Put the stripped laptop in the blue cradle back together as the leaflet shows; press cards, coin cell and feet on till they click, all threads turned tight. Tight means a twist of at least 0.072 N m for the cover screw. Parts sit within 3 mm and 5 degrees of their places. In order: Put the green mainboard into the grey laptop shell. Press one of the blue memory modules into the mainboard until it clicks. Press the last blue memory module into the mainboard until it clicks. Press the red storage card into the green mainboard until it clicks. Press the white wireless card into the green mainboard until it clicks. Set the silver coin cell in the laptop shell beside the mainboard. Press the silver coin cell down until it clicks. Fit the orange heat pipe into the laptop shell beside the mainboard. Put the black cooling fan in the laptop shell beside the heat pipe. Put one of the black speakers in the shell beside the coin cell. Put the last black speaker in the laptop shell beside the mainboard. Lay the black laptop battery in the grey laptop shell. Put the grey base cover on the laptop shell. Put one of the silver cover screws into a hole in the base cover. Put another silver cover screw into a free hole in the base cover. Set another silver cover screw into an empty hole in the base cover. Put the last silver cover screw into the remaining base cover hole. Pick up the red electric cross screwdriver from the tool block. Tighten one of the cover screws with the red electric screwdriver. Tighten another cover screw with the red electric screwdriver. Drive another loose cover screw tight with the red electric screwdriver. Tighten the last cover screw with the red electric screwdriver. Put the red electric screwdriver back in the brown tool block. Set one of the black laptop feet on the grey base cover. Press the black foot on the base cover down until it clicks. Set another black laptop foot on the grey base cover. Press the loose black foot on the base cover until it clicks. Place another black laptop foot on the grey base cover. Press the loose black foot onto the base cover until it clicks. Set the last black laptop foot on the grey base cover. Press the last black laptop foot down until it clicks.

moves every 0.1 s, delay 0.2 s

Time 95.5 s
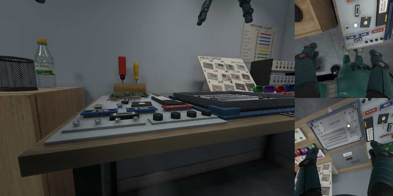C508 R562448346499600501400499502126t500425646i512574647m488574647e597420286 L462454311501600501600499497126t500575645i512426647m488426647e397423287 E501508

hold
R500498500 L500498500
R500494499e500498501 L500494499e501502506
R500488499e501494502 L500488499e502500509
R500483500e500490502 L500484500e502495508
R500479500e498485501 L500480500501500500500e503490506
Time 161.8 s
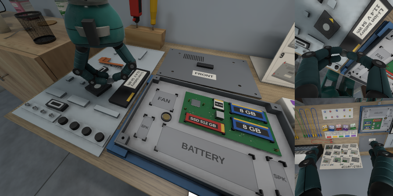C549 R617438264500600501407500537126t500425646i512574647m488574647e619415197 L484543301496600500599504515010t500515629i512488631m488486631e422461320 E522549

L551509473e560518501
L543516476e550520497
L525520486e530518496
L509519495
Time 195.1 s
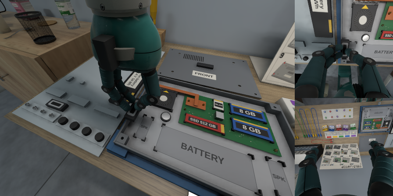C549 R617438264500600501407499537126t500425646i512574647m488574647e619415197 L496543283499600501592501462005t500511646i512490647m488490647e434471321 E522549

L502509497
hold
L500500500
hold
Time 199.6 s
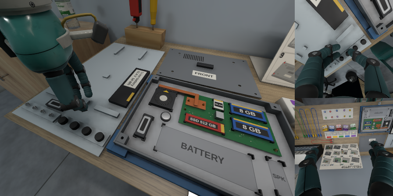C549 R617438264500600501407499537126t500425646i512574647m488574647e619415197 L466543289499600501536501407018t500518646i512483647m488483647e436421313 E522549

hold
L496500507500505500500e486502500
L490501515500510500500e471506499
L482502520500516499500e455508496
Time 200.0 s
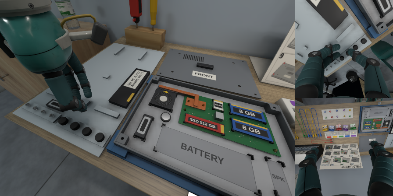C549 R617438264500600501407499537126t500425646i512574647m488574647e619415197 L466543289498600500535501406018t500518646i512483647m488483647e434422314 E522549

L476501521500523499500e446510491
L469501514499527499500e440513485
L466500506500529499500e438514479
L465502499500528499500e440517474
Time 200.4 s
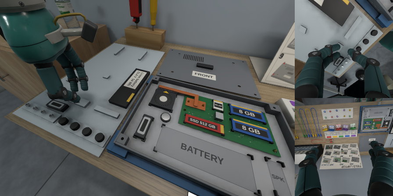C549 R617438264500600501407499537126t500425646i512574647m488574647e619415197 L458544297499600501513501401018t500518646i512483647m488483647e418425312 E522549

L467503497500524499500e446517470
L476507497500516500500e466515480
L486510498500508500500e482513490
L495506500e492507496
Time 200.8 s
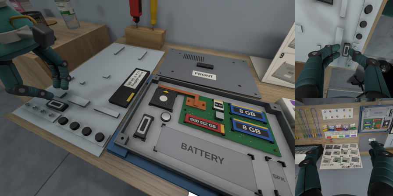C549 R617438264500600501407499537126t500425646i512574647m488574647e619415197 L444544298501600500474500404018t500518646i512483647m488483647e392431300 E522549

hold
hold
hold
hold
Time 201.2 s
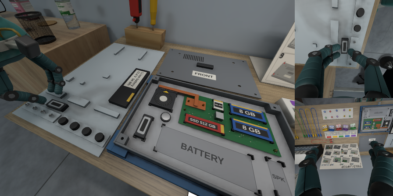C549 R617438264500600501407499537126t500425646i512574647m488574647e619415197 L440547297501600500467500406018t500518646i512483647m488483647e387435298 E522549

hold
hold
L499508500
L498515500501500501500e503513508
Re502504502 L499517500e502515507
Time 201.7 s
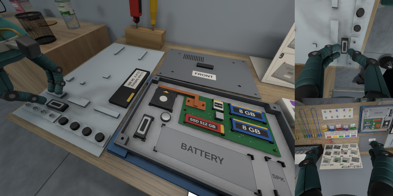C549 R617438264500600501407499537126t500425646i512574647m488574647e619415197 L440547297500600500467500406018t500518646i512483647m488483647e387435298 E522549

Re500499499 L499514500e501512506
L500506501e502503503
Le502502502
hold
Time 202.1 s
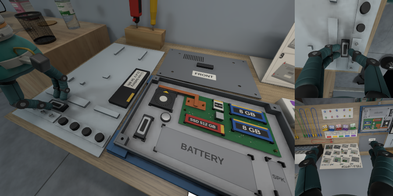C549 R617438264500600501407499537126t500425646i512574647m488574647e619415197 L439554297499600501467501406018t500518646i512483647m488483647e389441301 E522549

Lt500495500i500504500m500505500
L500500500i500505500
Lt500495500m500506500
Lt500494500i500505500m500506500
